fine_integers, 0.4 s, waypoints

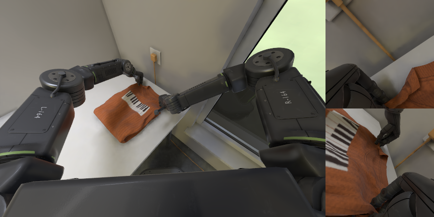R 491 -21 800, 9 3 -100, 95 29 9, 1, tips 14 29 105, 23 41 105, 3 43 106, -11 38 102, -23 39 92. L 690 122 799, -7 4 -100, -84 54 8, 0, tips 11 -29 105, 18 -42 105, 2 -42 106, -11 -39 102, -23 -40 92. Base. Head -3 56. Camera 126 -3 1325, 55 -3 -83, -5 -100 0
49084,-2098,80018,18439,24759,1131,63,1351,2871,10540,2253,4077,10510,259,4311,10607,-1064,3792,10185,-2277,3935,9214,68977,12171,79948,14872,-27172,-1060,0,1059,-2942,10536,1752,-4163,10531,214,-4187,10609,-1051,-3869,10210,-2286,-3998,9216,0,0,0,-517,9792

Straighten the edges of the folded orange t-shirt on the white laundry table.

48922,-2181,82819,19400,24519,428,0,1437,5174,9599,1605,2959,9961,357,3644,10287,-1061,3779,10182,-2268,3932,9213,68959,12180,79972,14873,-27176,-1052,0,1505,-5254,9632,1680,-3107,10084,429,-3610,10276,-1036,-3855,10179,-2273,-4036,9213,-11,16,3,-520,9791
